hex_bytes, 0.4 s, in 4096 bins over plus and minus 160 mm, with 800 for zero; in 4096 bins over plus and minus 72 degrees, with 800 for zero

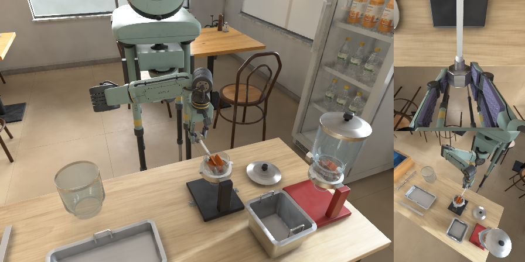R 11 619 861, -4 99 11, -93 0 -36, 39. Camera 1554, 1 57 82, 100 -1 0

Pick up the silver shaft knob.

87A7F77EA800800800FFF
